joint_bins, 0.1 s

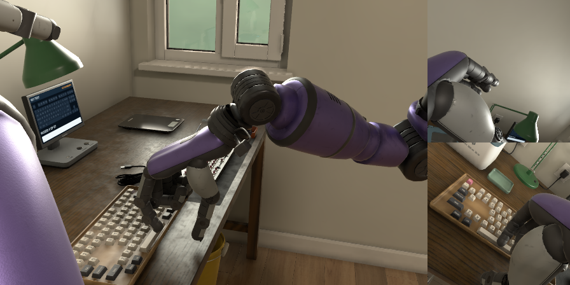R joints 4 24 -26 124 3 -83 33, 603 -259 37, 0 -1 -100, 100 2 0, 40, tips 27 35 216, 26 126 212, 11 76 127, -17 70 112, -37 69 101. L joints 25 24 -16 120 57 -46 62, 752 84 503, 12 -97 -19, -98 -9 -16, 168, tips 26 18 216, 37 -182 218, 7 -183 219, -22 -184 213, -49 -181 180. Torso joints 554. Camera 324 543 547, 23 -91 -34, -97 -25 3

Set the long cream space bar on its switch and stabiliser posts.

128 128 128 128 128 129 128 60 128 128 128 128 128 128 128 128 128 128 128 128 128 128 128 128 128 128 128 128 128 128 255 128 128 128 128 128 128 128 128 128 128 128 128 128 128 128 128
